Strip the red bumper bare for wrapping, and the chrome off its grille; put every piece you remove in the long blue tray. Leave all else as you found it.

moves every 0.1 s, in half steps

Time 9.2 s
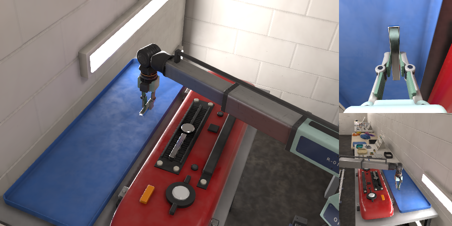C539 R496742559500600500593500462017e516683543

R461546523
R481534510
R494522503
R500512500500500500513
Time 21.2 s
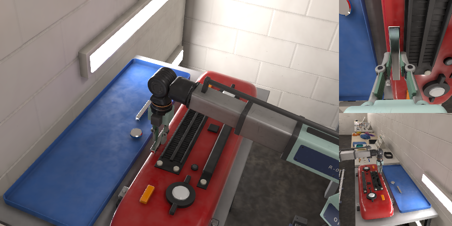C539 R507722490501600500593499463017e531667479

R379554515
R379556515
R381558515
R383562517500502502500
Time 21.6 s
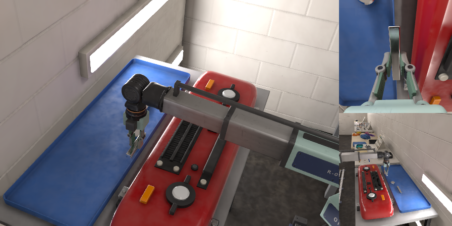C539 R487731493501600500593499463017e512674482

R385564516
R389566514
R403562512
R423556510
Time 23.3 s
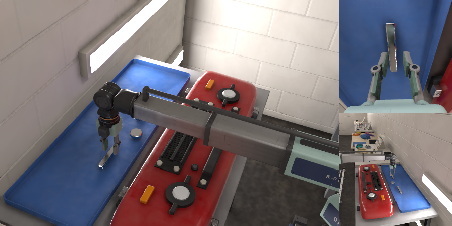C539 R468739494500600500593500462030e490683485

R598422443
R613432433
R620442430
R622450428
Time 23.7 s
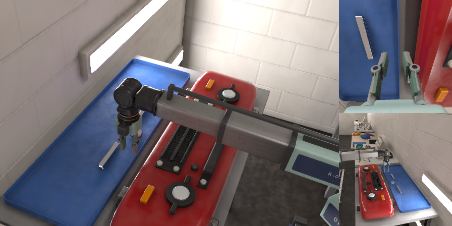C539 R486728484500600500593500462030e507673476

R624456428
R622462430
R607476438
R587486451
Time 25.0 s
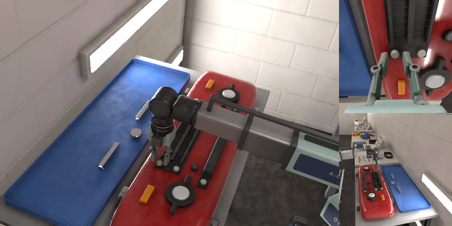C539 R511725470500600500593500462030e534670461

R500520500
hold
hold
R500500500500498500470
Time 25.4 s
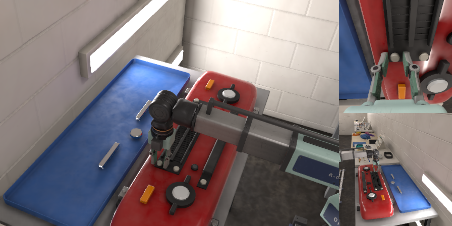C539 R511728470500600500593500462030e534672461

hold
hold
hold
hold
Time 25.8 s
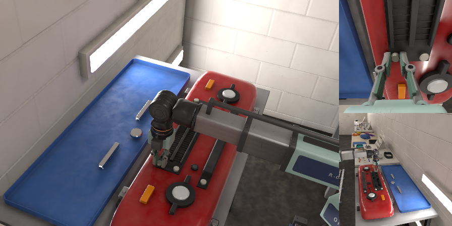C539 R510728470500600500593500463018e534672461

hold
hold
R502492500
R502480500
R502462500
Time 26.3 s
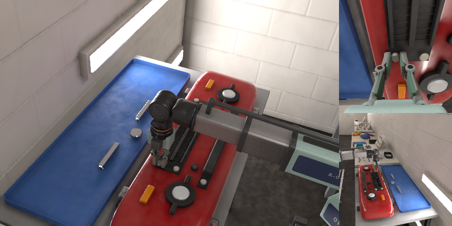C539 R510728470500600500593500463017e534672461

R502444500
R500456500
hold
hold
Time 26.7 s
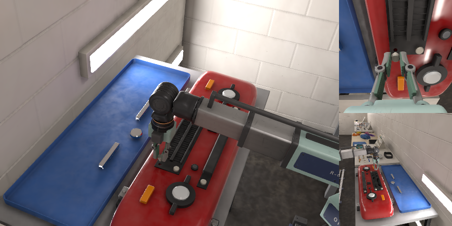C539 R511720470500600500593500463017e534666461

hold
hold
R476496499
R447494497
R413502495
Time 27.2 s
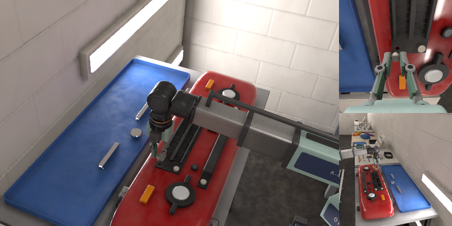C539 R508720470500600500593500463017e531665461

R394514493
R384530494500502500500
R384540492
R386550492
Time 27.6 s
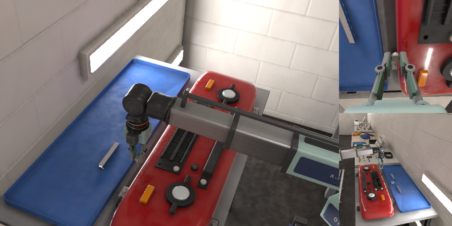C539 R490723469501600500593499463017e513668461

R390556494
R399568495
R411578495
R433580494
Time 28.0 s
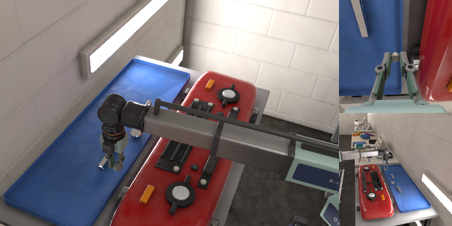C539 R473733468501600500593499462017e497677461

R457576497
R480558499
R492542499
R498522500
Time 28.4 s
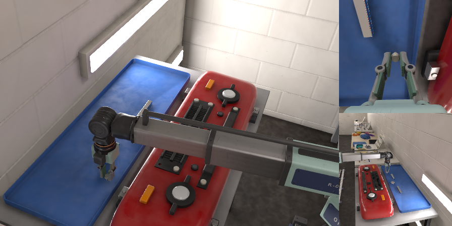C539 R467743467500600500593500462017e491686461

R500512500500500500513
hold
hold
hold
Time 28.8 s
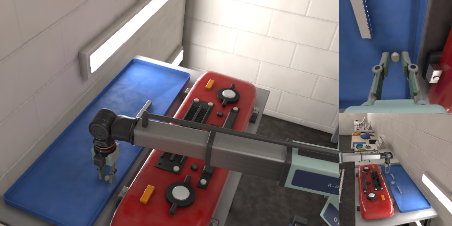C539 R467746467500600500593500462025e491688461

hold
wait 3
R502472500
R506444499
R532416498
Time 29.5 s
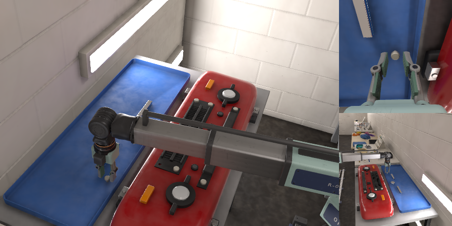C539 R467744467500600500593500462031e491685461

R562408498
R594416496
R612428496
R622444495
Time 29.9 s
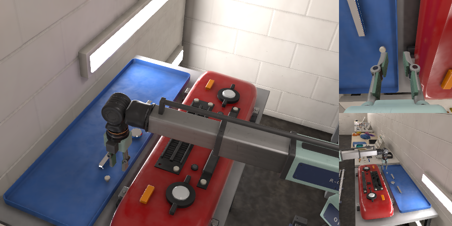C539 R480728467500600500593500462031e504673460

R628452494
R632462491
R634468491
R636476493
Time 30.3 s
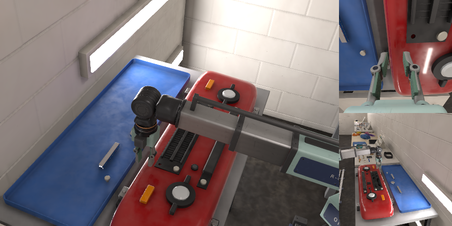C539 R501721465500600500593500462031e525667458

R634486493
R614500494
R590512495
R554516497
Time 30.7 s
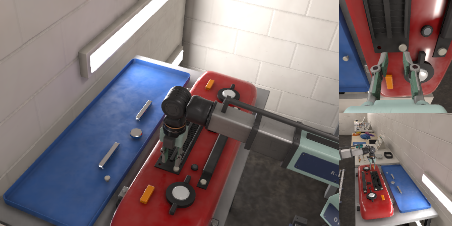C539 R519720465500600500593500462031e544666456

hold
hold
hold
hold
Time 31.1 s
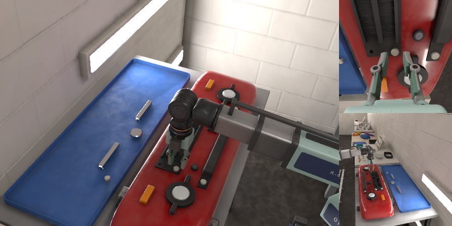C539 R524722464500600500593500462031e547667456

R500516500
R500530500
R500538500
R500532500
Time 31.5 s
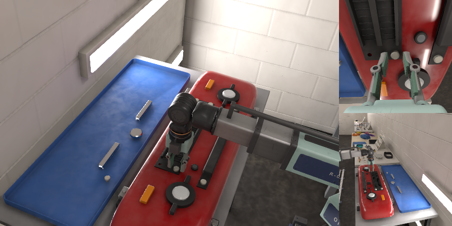C539 R524725464500600500593500462031e547670456

R500520500
hold
hold
R500500500500500500469
hold
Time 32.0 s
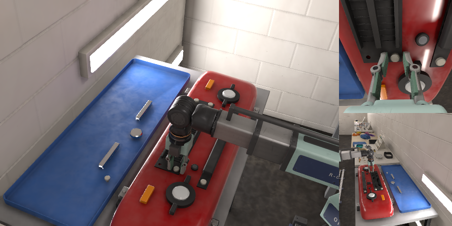C539 R524728464500600500593500462031e547672456

hold
hold
hold
hold
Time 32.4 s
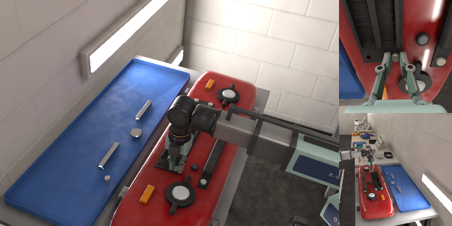C539 R524728464500600500593500462017e547672456

hold
R502492500
R502482500
R502462500
R502446500
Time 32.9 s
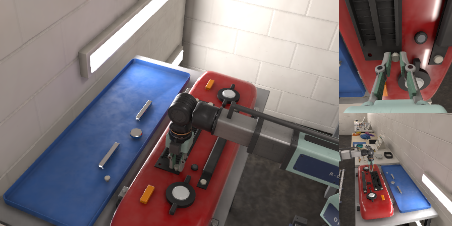C539 R524724464500600500593500462017e547670456

R500458500
hold
R500492500
hold
hold
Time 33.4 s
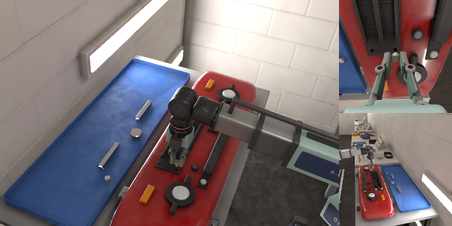C539 R524720464500600500593500462017e547666456

R467498508
R432498517
R390500526
R369504529
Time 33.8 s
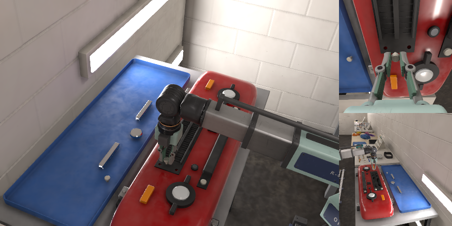C539 R513720467501600500593499462017e539666458

R359510532
R355518532500500502500
R357532534
R363546531
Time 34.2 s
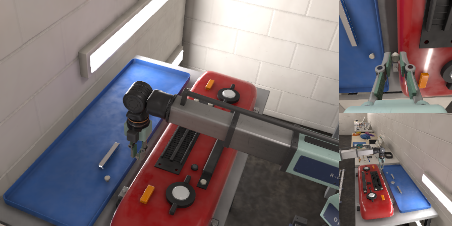C539 R490723472500600500593500463017e516667464

R375570528
R392588524
R422596518
R451592510
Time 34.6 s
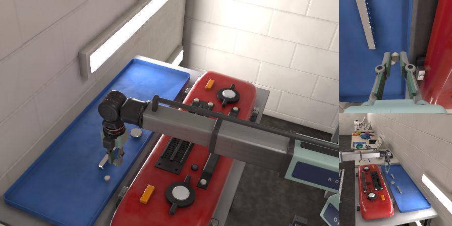C539 R473737476500600500593499462017e497678468

R478572505
R492552501
R498528500
R500514500500500500513
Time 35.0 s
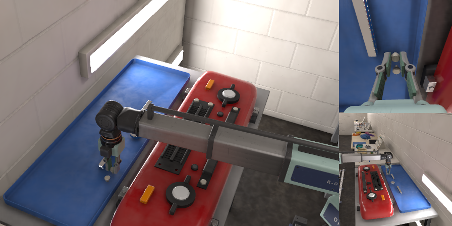C539 R471745477500600500593500462017e495687469

hold
hold
hold
hold
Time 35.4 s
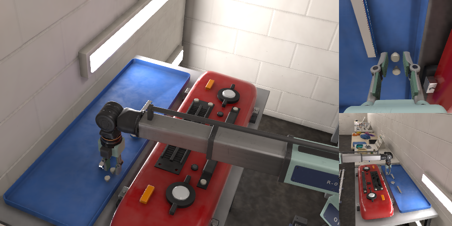C539 R471746476500600500593500462031e495688469

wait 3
R500472500
R506444499
R529416490
R556408481
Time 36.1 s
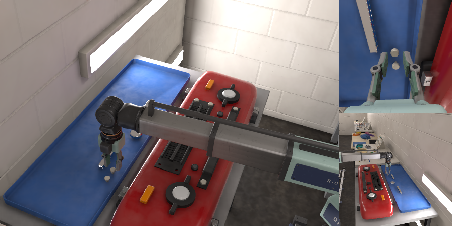C539 R471741476500600500593500462031e496682469

R585416471
R604430465
R616446461
R622456460
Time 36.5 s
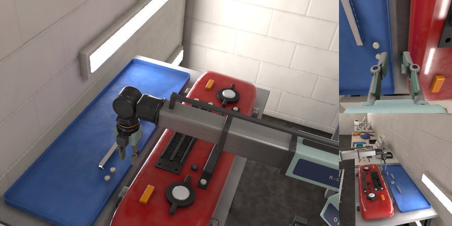C539 R487726471500600500593500462031e511671463

R626464460
R626470458
R628476458
R627480456
